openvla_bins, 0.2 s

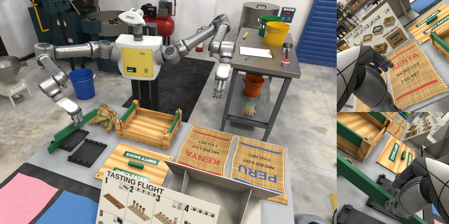R -492 52 1202, -2 80 60, 91 26 -31, 5, tips 17 39 134, 24 61 135, 6 59 135, -12 58 131. L 273 -125 1254, -3 80 60, 27 -57 78, 104, tips 9 10 133, 25 -112 135, 6 -113 135, -11 -113 131. Base. Camera 918, 2 -80 -60

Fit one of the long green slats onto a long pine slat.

147 119 124 128 147 141 0 128 128 128 128 128 128 128 128 127 128 128 128 128 128 128 128 128 128 255 128 128 128 128 128 128 128 128 128 128 128 128 128 128 128
